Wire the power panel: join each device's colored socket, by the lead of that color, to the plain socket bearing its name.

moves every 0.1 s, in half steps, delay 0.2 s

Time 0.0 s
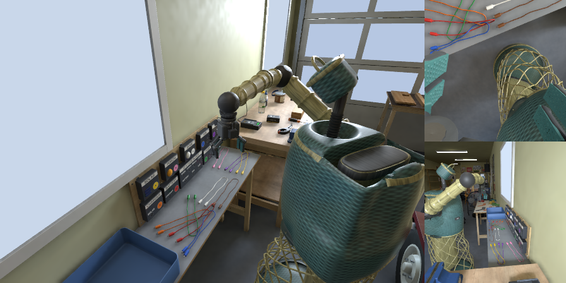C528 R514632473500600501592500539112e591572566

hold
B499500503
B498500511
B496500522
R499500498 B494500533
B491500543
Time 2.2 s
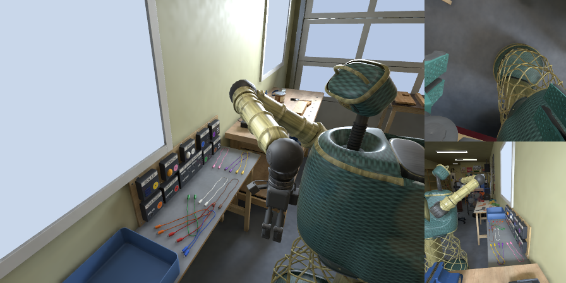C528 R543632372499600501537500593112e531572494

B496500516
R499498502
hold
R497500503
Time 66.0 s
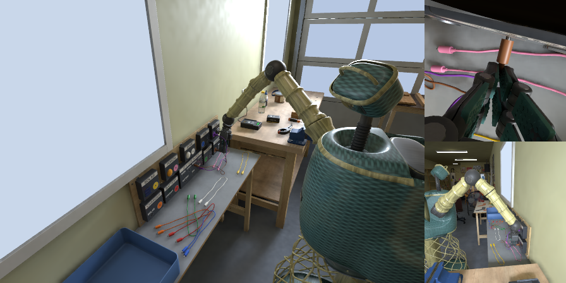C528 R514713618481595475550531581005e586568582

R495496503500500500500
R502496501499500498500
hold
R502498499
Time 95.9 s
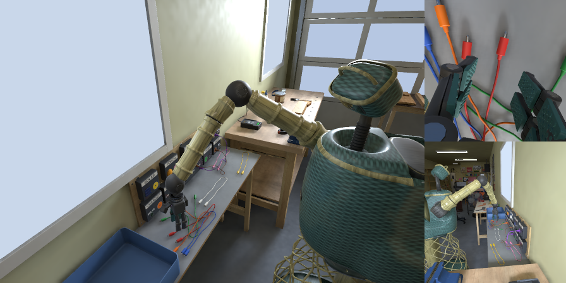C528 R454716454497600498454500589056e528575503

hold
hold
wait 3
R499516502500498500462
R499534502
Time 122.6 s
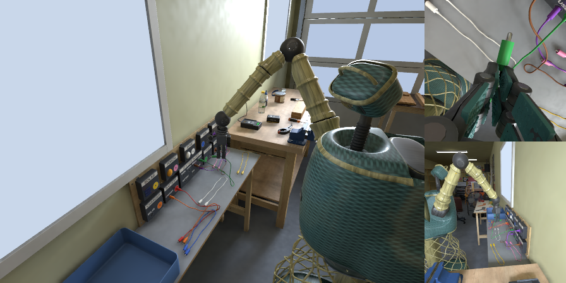C528 R509681547495600500513501599005e596539557

R490584595502532501500e447548527
R489584594502530501500e450554530
R485578585502526501500e455556529
R478566571502520501500e457554528
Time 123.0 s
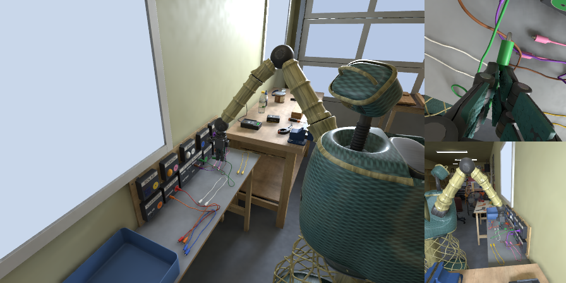C528 R508698568496600501538501593005e587548564

R475542545504510501500e467538516
R475522522
R485508508
hold
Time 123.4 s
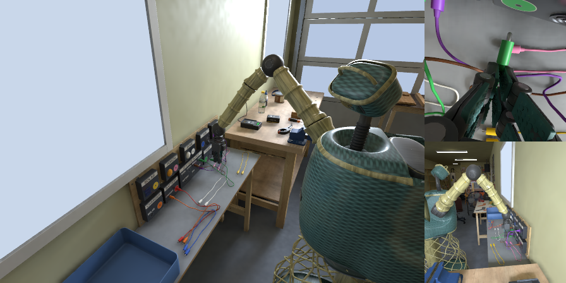C528 R504712583496600502551500586005e578559570

R500500500
hold
hold
hold
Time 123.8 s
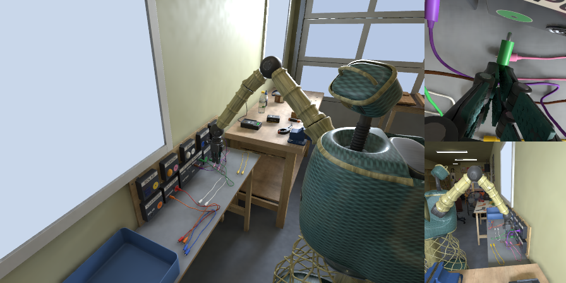C528 R502713584495600503551500586005e577561570

hold
R499498498
hold
hold
hold
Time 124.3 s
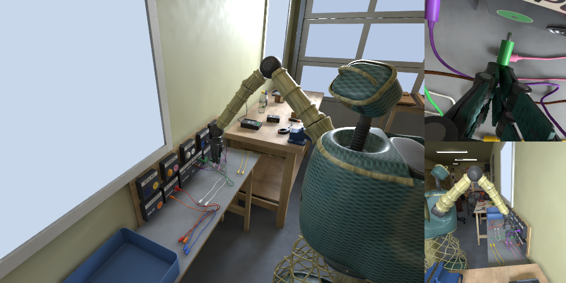C528 R502713584495600503551500586005e577561570

R495500503500502500500
R488502505
R486500506
R486500506
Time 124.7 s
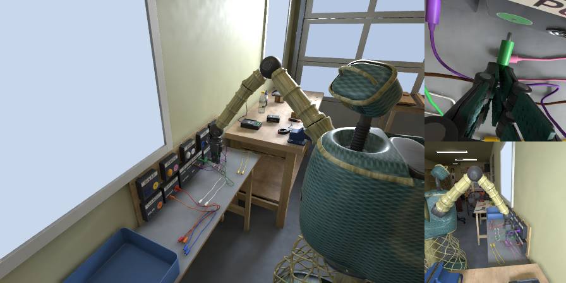C528 R501713584495600503551500586005e576561570

R488500505
R490500506
R488500505
R488500505
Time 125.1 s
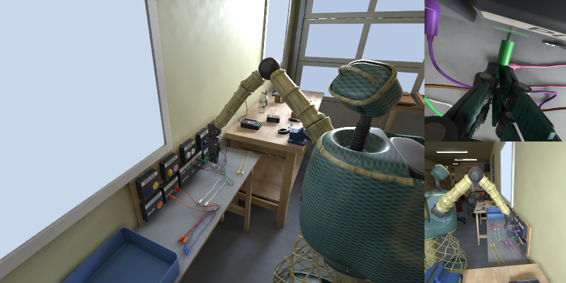C528 R498713585496600503551500586005e575562570

R488500505499500502500
R486498505501500504500
R486498506
R486498506503502505500
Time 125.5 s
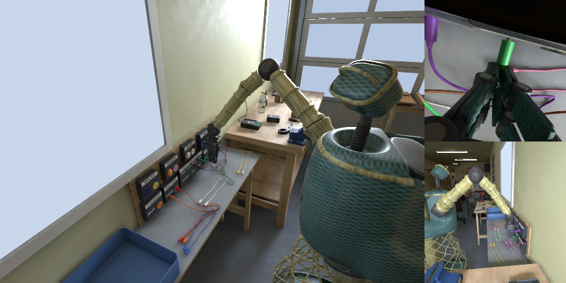C528 R497713586495600503551500586005e575564571

hold
R488496505503500505500
hold
hold
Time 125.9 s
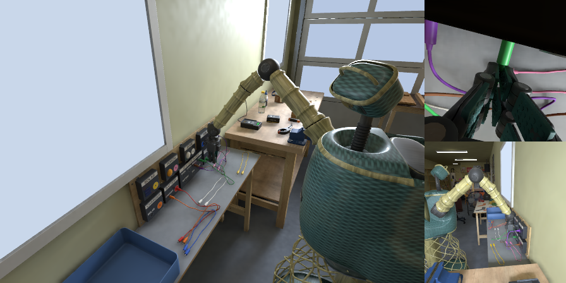C528 R496714586494600503552500586005e574564571

R496496501500500500500
R503496497499500498500
hold
R503498497500500500510
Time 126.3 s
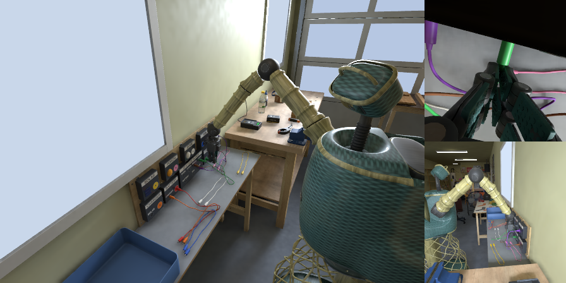C528 R496714586495600503551500586005e574564571

hold
R501498498
hold
hold
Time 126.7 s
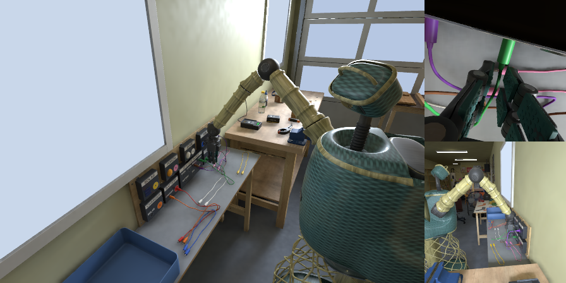C528 R497713586495600503551500586016e574563571

hold
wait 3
R508488494
R518476486
R535460470500494500500
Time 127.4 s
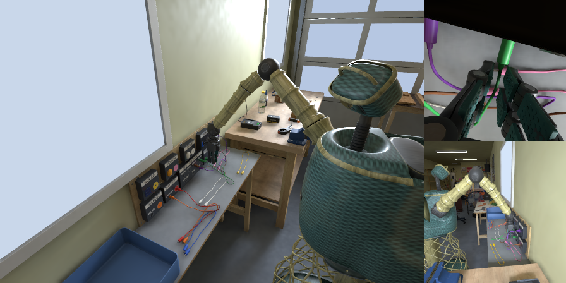C528 R497713586495600503551500586016e575564571

R547452451500488500540
R542458424500482500500e534452474
R527472404501476498500e513462466
R507486390499474498500
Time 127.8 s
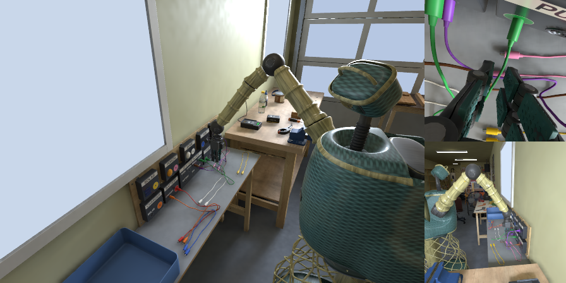C528 R503706580495600502548501588021e581555568

R493492388499472498500
R488494387501468498500
R485496388500466500500
R483498389498468499500e471496469
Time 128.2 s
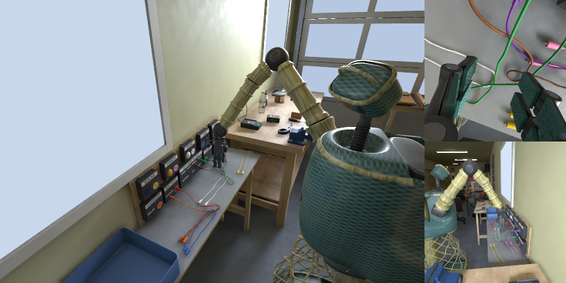C528 R506702558495600502531500595056e580548559

R480498393498466499500e472502474
R477498394498464499500
R475498394498464499500
R473498393498464499500
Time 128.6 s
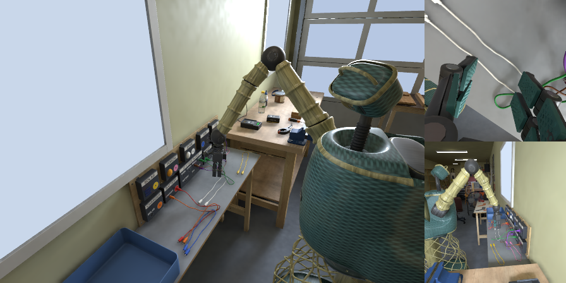C528 R502702535495600501506499600056e573546549

R472498393498462499500e460512470
R470498396498462501500e462514473
R469500394498462501500e459516470
R469502394500464500500e458520466
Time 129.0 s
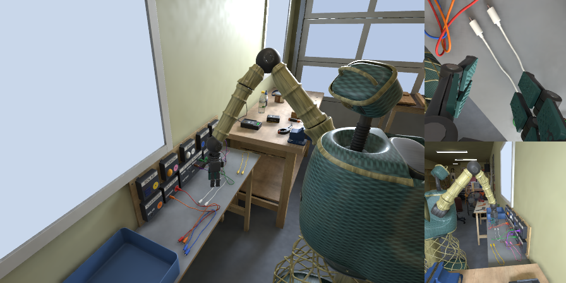C528 R497701512496600500479500598056e565548541

R466500391500464500500e454522463
R466500391498464499500
R465502393498466501500
R466504391498466501500
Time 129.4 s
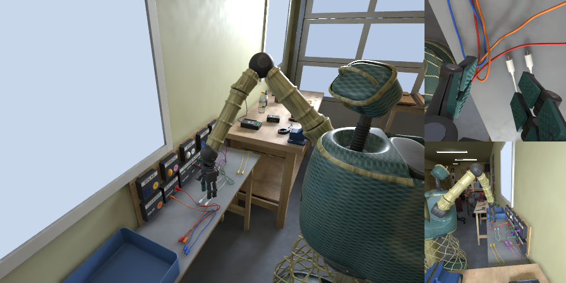C528 R490701489496600499453499588056e555551532

R464504390500466500500e452532456
R464504389500468500500e453536452
R465508387498470499500e453538445
R465512387498474501500e452540441
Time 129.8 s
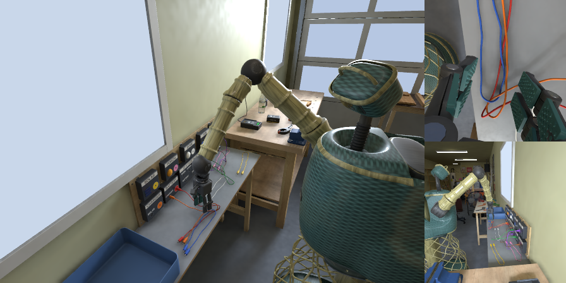C528 R482702465497600498432500573056e545557522

R468520392499476502500e452542439
R476542415499478502500e455548444
R482560443498484501500
R490554470498492501500
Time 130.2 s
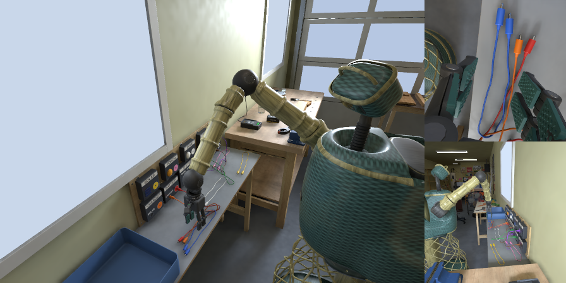C528 R475705441498600497418500558056e534566509

R496534491500496500500
R501516498
hold
hold
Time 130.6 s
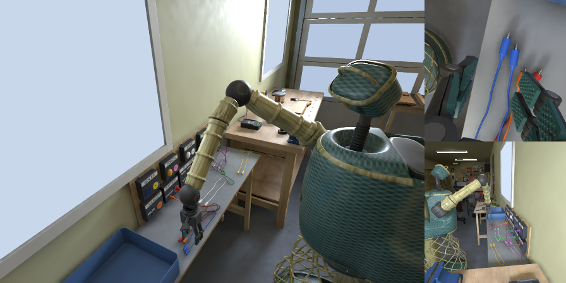C528 R472715433498600497414500551056e528575502

hold
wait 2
R501500502
hold
R499500502
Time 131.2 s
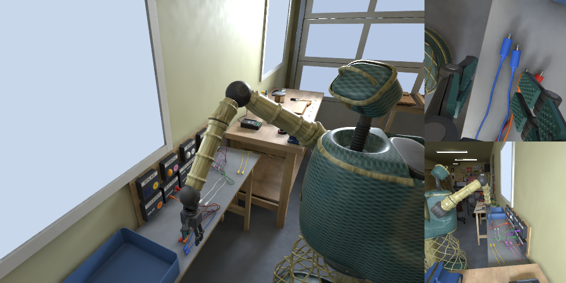C528 R472716433498600497414500550056e527575502

hold
hold
R500516500500500500462
R498532499
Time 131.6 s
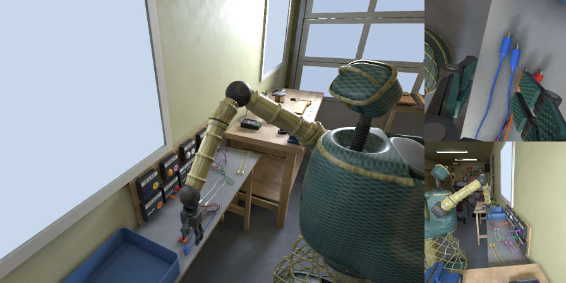C528 R472716433498600497414500550056e528575502

R499542498
R499540498498498501500
R501532498
R500520500
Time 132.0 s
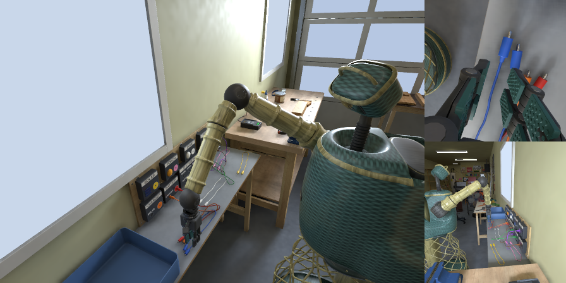C528 R472721433498600497414500550018e525578500

R500516500
R500516500
R500514500
R498508499501500498482
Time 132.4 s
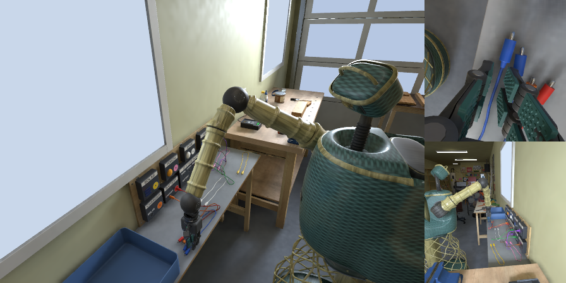C528 R472726433497600496413500550017e524581499

hold
R501502498500500500500
R500502500e499502504
hold
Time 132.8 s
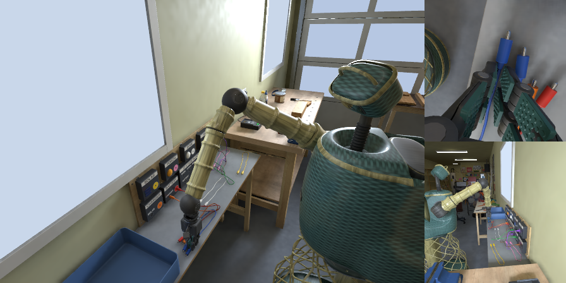C528 R471728433498600496413500549006e523582499

hold
R500488500
R501468504500502500500
R501438513500504500500
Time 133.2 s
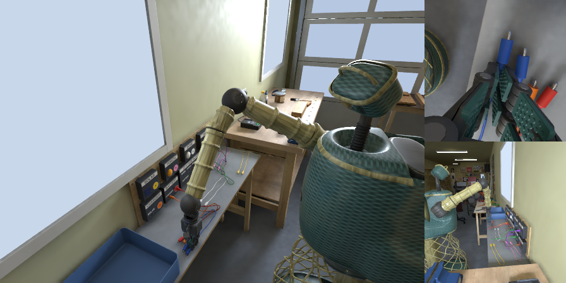C528 R471728433498600496413500549005e523582499

R504414522500506500500
R506394537500510500500e546436550
R509386550501514498500e556432561
R517392567501520498500e565430564
